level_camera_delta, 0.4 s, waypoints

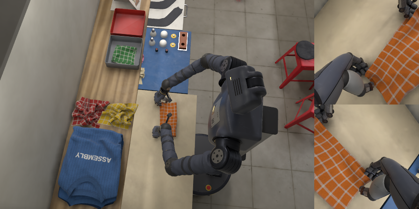R 71 1760 766, 38 92 1, -89 37 -25, 26, tips 15 27 124, 21 68 125, 4 68 125, -12 68 122, -28 70 109. L 61 1760 538, 38 93 -6, 86 -37 -34, 27, tips 15 -26 124, 21 -68 125, 4 -67 125, -12 -68 122, -27 -70 109. Base. Camera 1784, 1 92 39, 100 -1 0

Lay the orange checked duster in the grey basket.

R489446507498496516504t500497500i500502500m500502500r500503500l500502500 L488446497504501515504t500502500i500498500m500497500r500497500l500497500 B500500500
